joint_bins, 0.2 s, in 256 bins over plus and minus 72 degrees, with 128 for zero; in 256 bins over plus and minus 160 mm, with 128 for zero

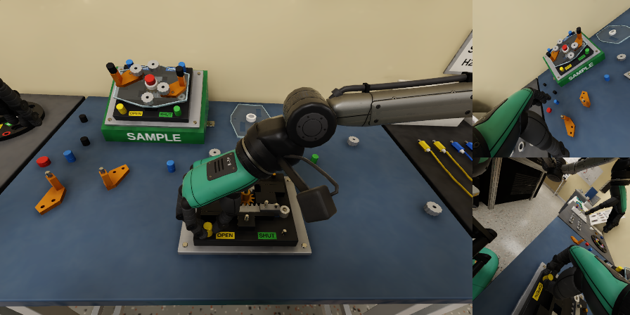R joints 130 59 -119 133 111 -38 -19, 364 -48 52, -1 6 -100, 14 99 6, 7, tips 15 34 124, 24 54 125, 6 57 125, -10 43 56, -22 42 51. L joints 71 58 -36 124 65 -94 40, 497 205 154, 0 0 -100, -99 17 0, 96, tips 15 12 123, 21 -106 124, 4 -106 125, -13 -107 122, -28 -104 102. Torso joints 181. Base. Head -16 32. Camera 176 -24 379, 69 -23 -69, -26 -96 6

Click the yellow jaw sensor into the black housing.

127 128 128 128 128 128 127 22 128 124 129 128 130 128 128 130 129 128 128 128 128 128 128 128 128 128 128 128 128 128 255 128 128 128 128 128 128 128 128 128 128 128 128 128 128 128 128 128 128 128 128 128
